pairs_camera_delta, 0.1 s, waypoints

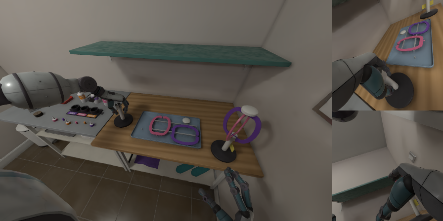R 180 271 406, -47 -64 61, 52 -76 -40, 119, tips 21 -14 152, 30 130 154, 6 130 154. L -314 4 762, -1 75 66, -85 34 -40, 32, tips 22 -32 153, 34 -84 155, 9 -84 154. Base. Head 24 41. Camera 597, 0 -75 -66

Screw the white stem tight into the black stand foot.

R: position x=+1 y=+0 z=+1 rotation rx=-0.3 ry=-0.2 rz=-0.1 thumb thumb_x=+0 thumb_y=+0 thumb_z=+0 index index_x=+0 index_y=+0 index_z=+0 middle middle_x=+0 middle_y=+0 middle_z=+0 | L: position x=+0 y=+2 z=-1 rotation rx=+0.0 ry=-15.3 rz=-13.5 grip=-1 thumb thumb_x=+0 thumb_y=+0 thumb_z=+0 index index_x=+0 index_y=+1 index_z=+0 middle middle_x=+0 middle_y=+1 middle_z=+0 | base forward=-1 left=+1 turn_left=+0.0 | head pan=-1.0 tilt=-0.1
